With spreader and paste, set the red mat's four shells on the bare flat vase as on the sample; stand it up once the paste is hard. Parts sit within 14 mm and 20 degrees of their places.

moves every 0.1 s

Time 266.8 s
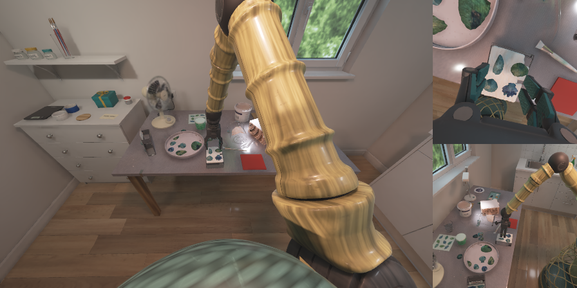C543 R493654414500600500600500506070e510497349 E476542

hold
hold
hold
hold
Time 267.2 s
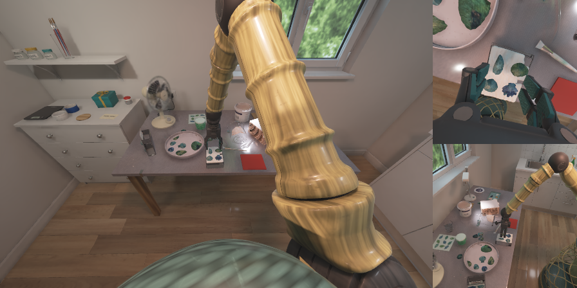C543 R493654414500600500600500506070e510497349 E476542

hold
hold
hold
hold
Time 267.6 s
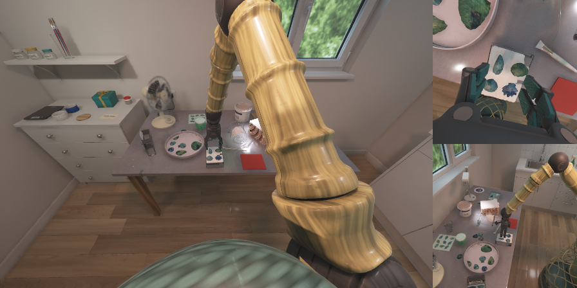C543 R493654414500600500600500506070e510497349 E476542

hold
hold
hold
hold
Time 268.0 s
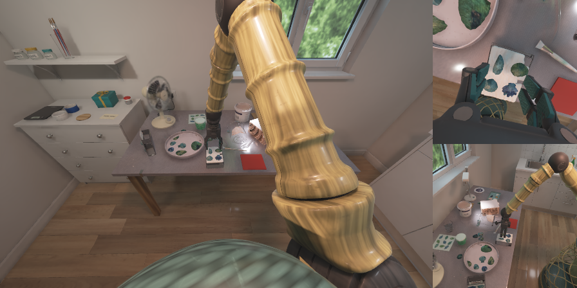C543 R493654414500600500600500506070e510497349 E476542

hold
hold
hold
hold
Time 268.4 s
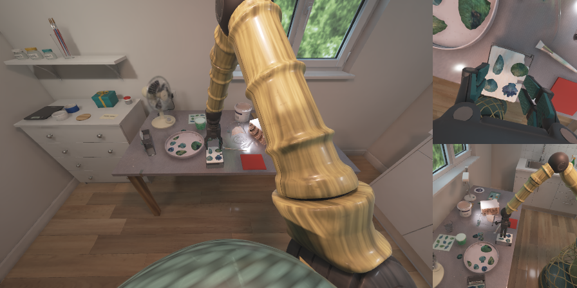C543 R493654414500600500600500506070e510497349 E476542

hold
hold
hold
hold
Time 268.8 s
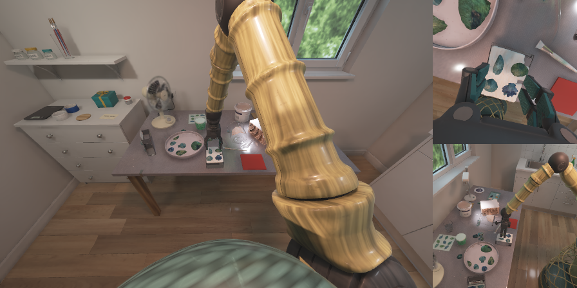C543 R493654414500600500600500506070e510497349 E476542

hold
hold
hold
hold
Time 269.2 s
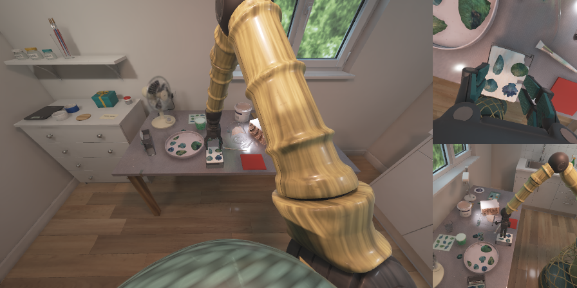C543 R493654414500600500600500506070e510497349 E476542

hold
hold
hold
hold
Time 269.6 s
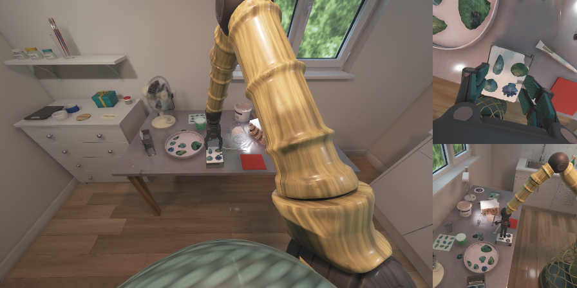C543 R493654414500600500600500506070e510497349 E476542

hold
hold
hold
hold
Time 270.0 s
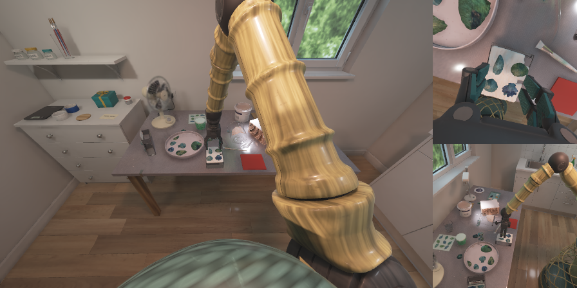C543 R493654414500600500600500506070e510497349 E476542

hold
hold
hold
hold
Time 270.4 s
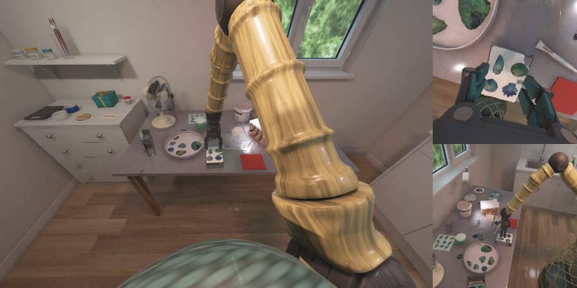C543 R493654414500600500600500506070e510497349 E476542

hold
hold
hold
hold
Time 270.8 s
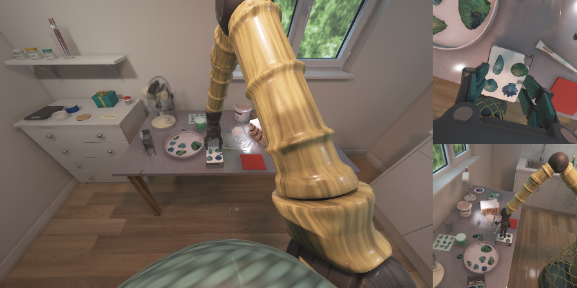C543 R493654414500600500600500506070e510497349 E476542

hold
hold
hold
hold
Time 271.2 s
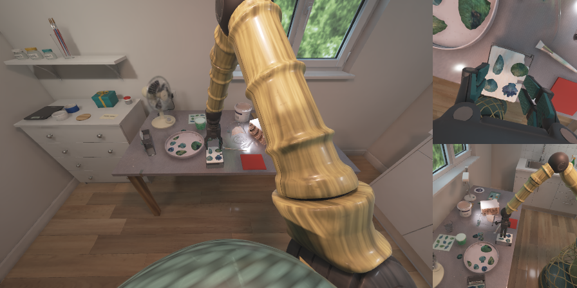C543 R493654414500600500600500506070e510497349 E476542

hold
hold
hold
hold
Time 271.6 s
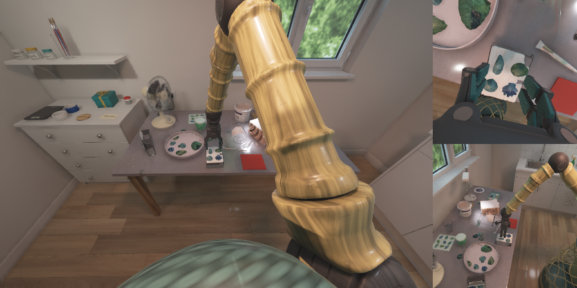C543 R493654414500600500600500506070e510497349 E476542

hold
hold
hold
hold
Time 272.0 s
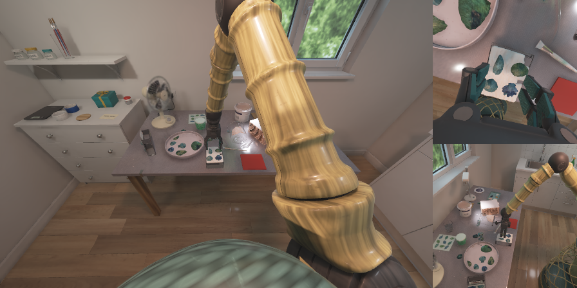C543 R493654414500600500600500506070e510497349 E476542

hold
hold
hold
hold
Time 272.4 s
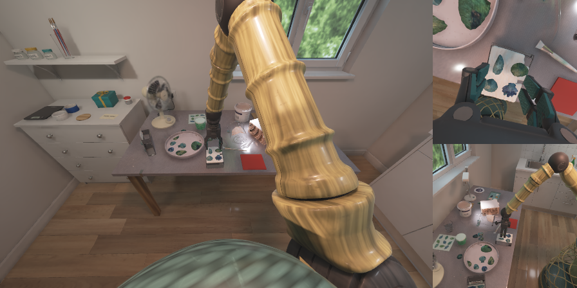C543 R493654414500600500600500506070e510497349 E476542

hold
hold
hold
hold
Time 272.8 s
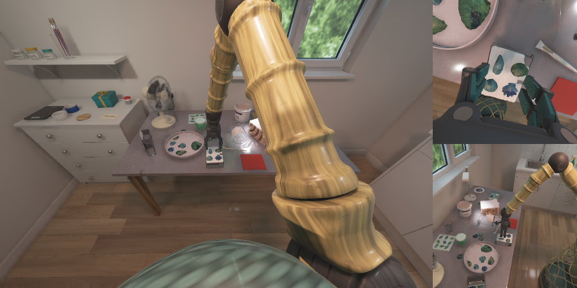C543 R493654414500600500600500506070e510497349 E476542

hold
hold
hold
hold
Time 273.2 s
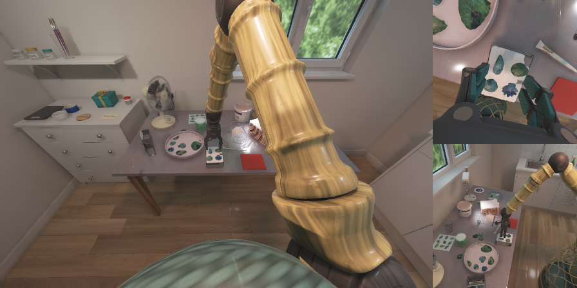C543 R493654414500600500600500506070e510497349 E476542

hold
hold
hold
hold
